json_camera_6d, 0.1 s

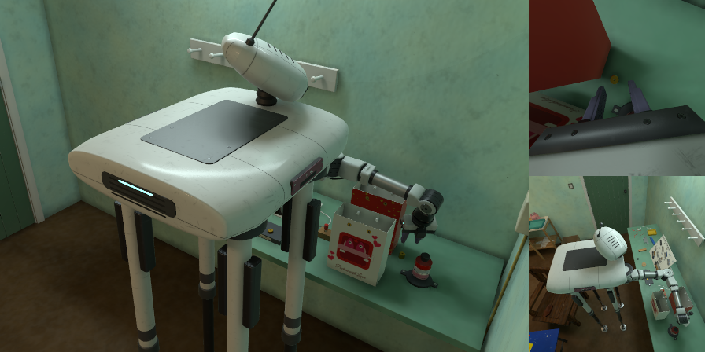R 526 228 1611, -4 65 76, 100 3 3, 40. Base. Camera 1834, 4 -87 -50
{"arm": {"position": [0.526, 0.228, 1.611], "rotation": [0.003, -0.763, 0.646, 0.999, 0.029, 0.029], "gripper": 0.040}, "base": [0.000, 0.000, 0.000]}

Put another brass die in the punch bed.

{"arm": {"position": [0.522, 0.250, 1.636], "rotation": [-0.026, -0.780, 0.625, 0.998, 0.016, 0.062], "gripper": 0.040}, "base": [0.000, 0.000, 0.000]}
